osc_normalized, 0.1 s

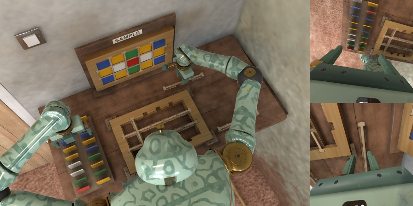R 560 -289 76, 0 1 -100, 100 8 0, 36. L 379 237 313, 0 0 -100, 0 -100 0, 110. Base. Camera -75 90 1384, 39 -15 -91, -39 -92 -2

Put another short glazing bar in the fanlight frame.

[0.014, -0.020, -0.026, 0.012, 0.011, -0.016, 0.35, 0.000, 0.000, 0.000, 0.000, 0.000, 0.000, -1.00, 0.000, 0.000, 0.000]
